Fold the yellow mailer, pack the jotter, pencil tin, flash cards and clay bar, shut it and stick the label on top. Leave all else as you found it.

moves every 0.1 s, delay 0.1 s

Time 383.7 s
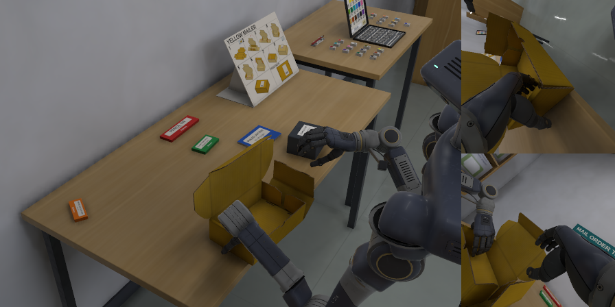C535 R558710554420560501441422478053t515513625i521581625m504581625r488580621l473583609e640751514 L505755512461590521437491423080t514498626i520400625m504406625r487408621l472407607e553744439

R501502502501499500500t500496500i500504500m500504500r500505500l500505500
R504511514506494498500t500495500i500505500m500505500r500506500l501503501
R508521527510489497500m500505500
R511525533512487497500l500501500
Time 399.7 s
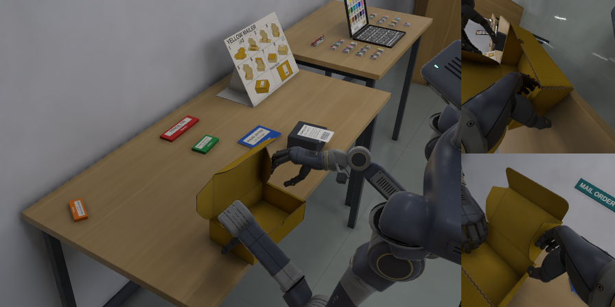C535 R537728555436576511426436520047t515516624i521577626m504578625r488578621l473580609e644751514 L505755512461590521437491423080t514498626i520400625m504406625r487408621l472407607e553744439

R486500492511514498500
R486499493511515497500
R486499494511515497500
R486500496510515497500
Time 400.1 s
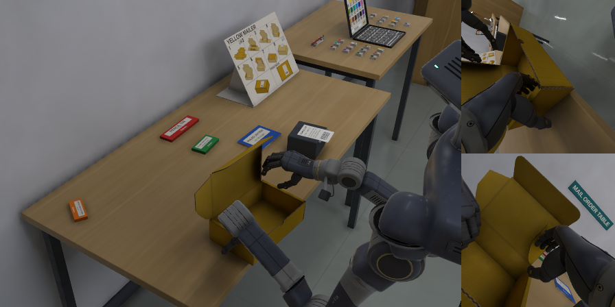C535 R532728552445575537429435525047t515516624i521577626m504578625r488578621l473580609e643751517 L505755512461590521437491423080t514498626i520400625m504406625r487408621l472407607e553744439

R485500497510516496500
R485500498510516496500i500502500
R486501499510515496500
R486501501509514496500i500503500
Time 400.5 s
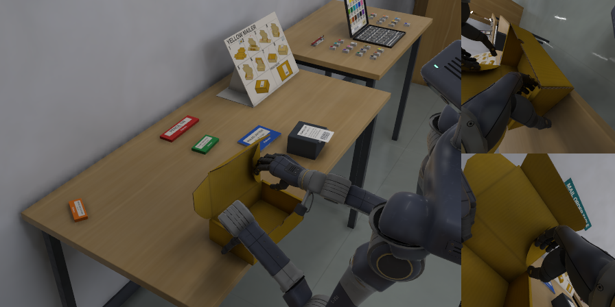C535 R527728552460570559432434532047t515516624i521577626m504578625r488578621l473580609e632750520 L505755512461590521437491423080t514498626i520400625m504406625r487408621l472407607e553744439

R487501503508513496500
R492500502505508498500
Ri500503500 Li502507501r500501500l500500501
Lt501499500
